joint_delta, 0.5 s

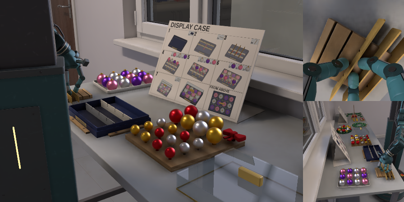R joints 9 14 60 -41 -63 -99, 457 -122 32, 0 1 -100, -27 96 1, 19, tips 0 -18 153, 15 9 153, -15 9 153. Torso joints 834. Base. Camera -930 -131 449, 92 -21 -33, -23 -97 -3

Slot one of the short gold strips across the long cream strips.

R500498502499500501491t500505500i495497500m505497500
